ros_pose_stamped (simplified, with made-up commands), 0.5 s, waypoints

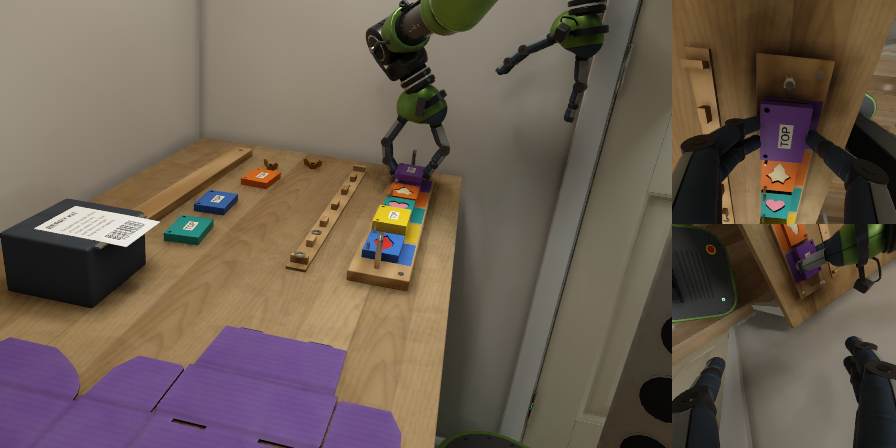R 231 -226 207, 41 0 -91, 91 0 41, 126, tips 0 -75 146, 12 74 147, -12 74 147. L 387 -81 47, -1 8 -100, -92 -40 -2, 45, tips 0 31 145, 12 -31 147, -12 -31 147. Base. Camera -105 880 373, 52 -76 -39, -80 -59 9
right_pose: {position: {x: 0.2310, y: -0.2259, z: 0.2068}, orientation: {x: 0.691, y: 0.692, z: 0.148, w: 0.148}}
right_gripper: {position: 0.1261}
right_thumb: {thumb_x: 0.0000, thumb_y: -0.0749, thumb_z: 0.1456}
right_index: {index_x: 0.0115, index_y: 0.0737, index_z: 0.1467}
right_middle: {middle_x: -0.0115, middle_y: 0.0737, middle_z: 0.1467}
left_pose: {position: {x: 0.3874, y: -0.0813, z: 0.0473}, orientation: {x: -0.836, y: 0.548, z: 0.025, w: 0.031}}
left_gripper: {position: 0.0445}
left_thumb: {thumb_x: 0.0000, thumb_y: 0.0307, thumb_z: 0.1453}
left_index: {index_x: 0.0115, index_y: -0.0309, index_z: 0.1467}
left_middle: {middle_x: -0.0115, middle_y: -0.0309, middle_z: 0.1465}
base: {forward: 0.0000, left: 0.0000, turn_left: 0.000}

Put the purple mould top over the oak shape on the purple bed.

right_pose: {position: {x: 0.2307, y: -0.2258, z: 0.2069}, orientation: {x: 0.691, y: 0.692, z: 0.148, w: 0.148}}
right_index: {index_x: 0.0115, index_y: 0.0736, index_z: 0.1468}
right_middle: {middle_x: -0.0115, middle_y: 0.0736, middle_z: 0.1468}
left_pose: {position: {x: 0.3871, y: -0.0808, z: 0.0444}, orientation: {x: -0.836, y: 0.547, z: 0.026, w: 0.031}}
left_gripper: {position: 0.0533}
left_thumb: {thumb_x: 0.0000, thumb_y: 0.0355, thumb_z: 0.1455}
left_index: {index_x: 0.0115, index_y: -0.0362, index_z: 0.1469}
left_middle: {middle_x: -0.0115, middle_y: -0.0362, middle_z: 0.1468}
